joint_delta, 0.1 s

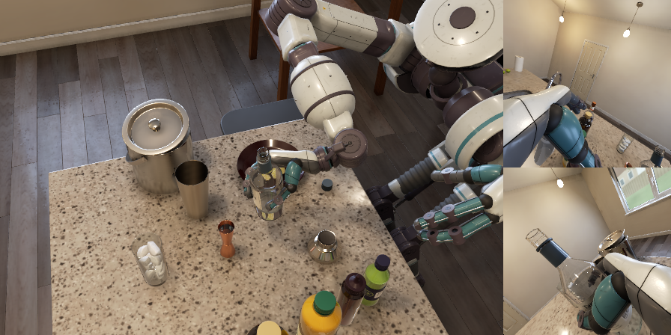R joints 149 9 -105 111 -138 95 2, 759 193 211, 75 49 -45, 57 -82 5, 41, tips 20 23 151, 30 86 153, 5 84 153. L joints 55 82 42 126 81 -91 92, 521 457 448, 64 -50 -58, -68 -72 -12, 119, tips 21 13 152, 30 -130 154, 6 -130 154. Torso joints 323. Camera 975 824 1107, -19 -62 -76, -96 29 1

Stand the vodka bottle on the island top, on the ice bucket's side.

R468472479497424525594486t504530494i500481496m501483492
